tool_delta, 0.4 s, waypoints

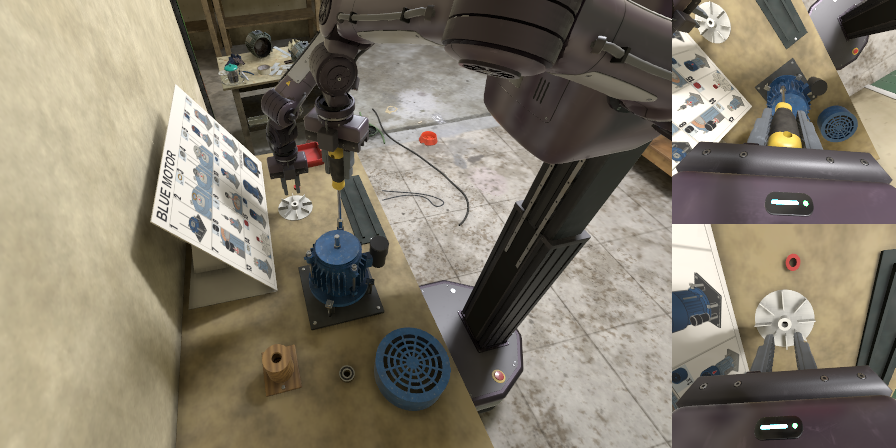R -158 737 794, 0 100 0, 97 0 23, 26. L -8 464 557, 2 100 0, 89 -2 -45, 33. Base. Camera 821, -2 75 66, 100 3 0

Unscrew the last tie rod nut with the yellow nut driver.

R500500500500500500500 L499497500501501391467 B500500500
